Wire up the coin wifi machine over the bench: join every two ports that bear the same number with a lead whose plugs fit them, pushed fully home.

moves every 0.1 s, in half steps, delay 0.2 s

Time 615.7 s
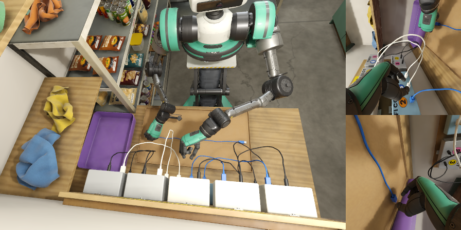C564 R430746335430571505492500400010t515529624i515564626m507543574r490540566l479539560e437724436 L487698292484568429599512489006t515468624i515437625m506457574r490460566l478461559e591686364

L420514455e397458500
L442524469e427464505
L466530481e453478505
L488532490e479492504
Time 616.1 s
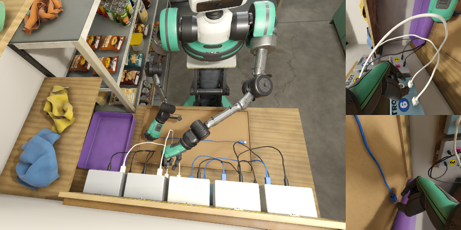C564 R430747335430571505492500400010t515529624i515564626m507543574r490540566l479539560e437724436 L468700282484568428599510488006t515468624i515437625m506457574r490460566l478461559e567678362

L498524496e496498500
L502516499e502500499
L502512499500500500500e502500499
Le502498499
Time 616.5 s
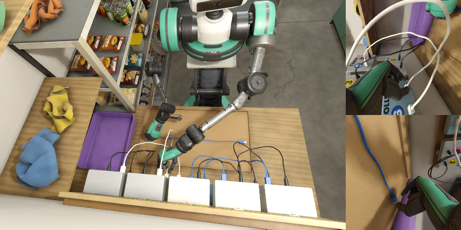C564 R430747335430571505492500400010t515529624i515564626m507543574r490540566l479539560e437723436 L465706280484568428599511488006t515468624i515437625m506457574r490460566l478461559e561675363

hold
hold
L504502500t500499500i500502500
L506506499t500496500i500504500
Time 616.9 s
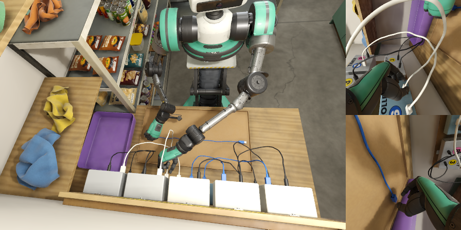C564 R430747335430571505492500400010t515529624i515564626m507543574r490540566l479539560e437724436 L465707280484568428599511488006t515468624i515437625m506457574r490460566l478461559e561674363

L504506498e504492498
Li500505500e501486497
L499498498t500497500i500505500
L501500497t500497500
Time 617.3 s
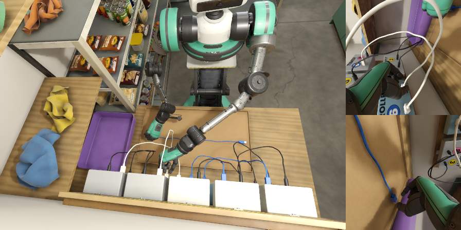C564 R430746335430571505492500400010t515529624i515564626m507543574r490540566l479539560e437724436 L466708279484568428599511488001t515465624i516441625m506457574r490460566l478461559e562674363

L500500491t500497500i501505500e493490499
L504500485t500497500i500501500e488486499
L505498479t500499500i500502499e484488504
L509498473t500493498i501509497m500500499r500500499l500500499e480492505
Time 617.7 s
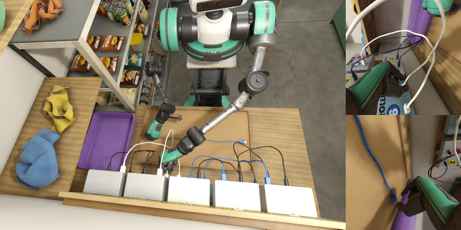C564 R430747335430571505492500400010t515529624i515564626m507543574r490540566l479539560e437724436 L466708278484568428599511488000t515462624i516445626m506457574r490460566l478461559e561672362

L513502467t500486495i502516494m500500497r500500497l500500497e477494507
L516506461t500481492i503521491l501500497e477494507
L518506460m500500497r500500497
Lm500500497r500500497l501499498
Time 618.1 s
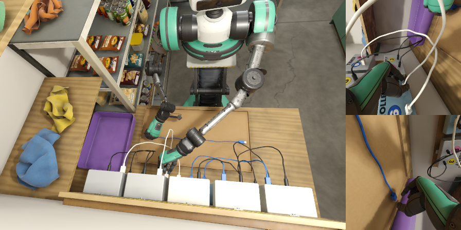C564 R430746336430571505492499400010t515529624i515564626m507543574r490540566l479539560e437724436 L465707278483569429599511487000t518461624i516447625m506457572r490460564l478460558e558670363

L513506476m500500497l501499498
L510504488m500500497r500500497l500500498
L505504497m500500497r500500497l500500498
L503502505
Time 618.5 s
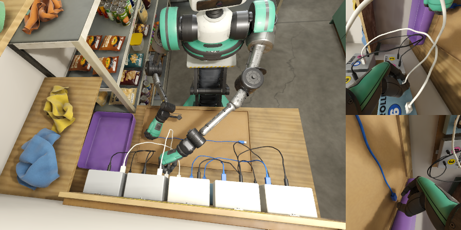C564 R430746336430571505492499400010t515529624i515564626m507543574r490540566l479539560e437723436 L466707277483568429599511487000t521458623i521447625m506457569r490460561l479460555e557670363

L501498506t497487495m500500497r500499497l500499498
Lm500500497l500499498
hold
Lt496505502i496500500m500500509r500501509l501502507
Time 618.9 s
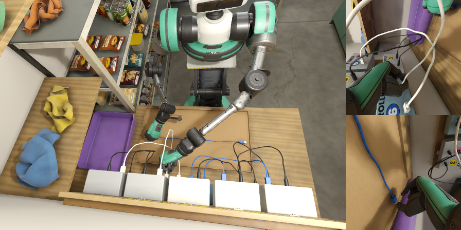C564 R430747335430571505492500400010t515529624i515564626m507543574r490540566l479539560e437723435 L466708277485568428599511489000t519456622i520448625m506457565r490459558l478459553e561670362

Lt498497499i498507497m500500508r500501507l501502506
Lt499490496i500514494m500499504r500499503l500501503
Lt500485493i503519491m500500497r500500497l500500498
Li502517492r500500497
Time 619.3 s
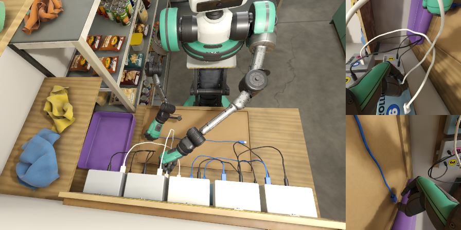C564 R430747335430571505492500400010t515529624i515564626m507543574r490540566l479539560e437723436 L466708278484568428599511489000t517457623i517448625m506457572r490460564l479461557e561670362

Lt500486494m500500497r500500497l501499498
Lm500500497r500500497l501499498
Lm500500497l501499498
Lm500500497r500499497l500500498
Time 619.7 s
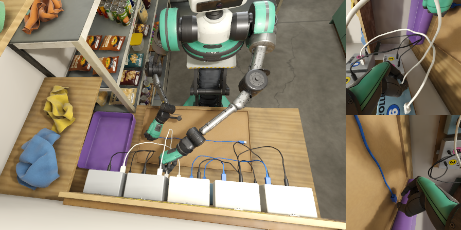C564 R430747335430571505492500400010t515529624i515564626m507543574r490540566l479539560e437723436 L466708278484568428599511489000t518456622i518449625m506457567r490460560l479460555e561670362

Ll500499498
Lm500499498
Lt500486494
Lt499492497i500512495m500500502r500500501l500500501
Lt498505500i499499498m500500506r500500504l501502503
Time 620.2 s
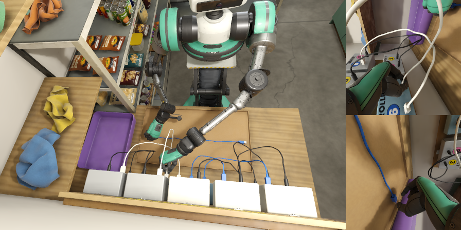C564 R430747335430571505492500400010t515529624i515564626m507543574r490540566l479539560e437723436 L466708278484568428599511489000t517457623i518448625m506456564r490459557l479459552e561670362

Lt498514502i498488501r500501508l500501504
Lt498516502i498485501m500500504l500501504
Lt497515502i497485501m500500502
Lt498507501i497487501m500500502r500500502l500500502
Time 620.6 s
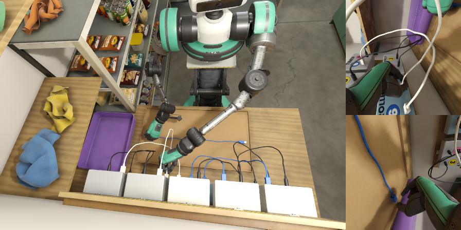C564 R430747335430571505492500400010t515529624i515564626m507543574r490540566l479539560e437723436 L466708278484568428599511489000t517460623i517447624m506456568r491459561l479460554e561670362

Lt500501500i499496500m500500502l500500502
L499502503i500502500m500500502
L500500509m500500502l500500502
L503498514t500499500m500500502
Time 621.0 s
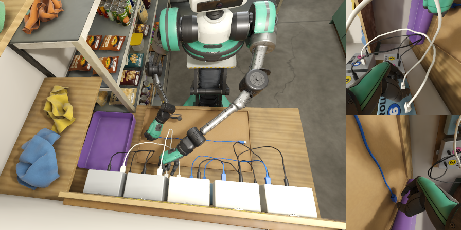C564 R430747335430571505492500400010t515529624i515564626m507543574r490540566l479539560e437723436 L466708278484568428599511489015t515473625i514431625m506456571r491460565l479460557e561669362

L502490513i500502500m500500502
L502482508
L500478504
L502474504
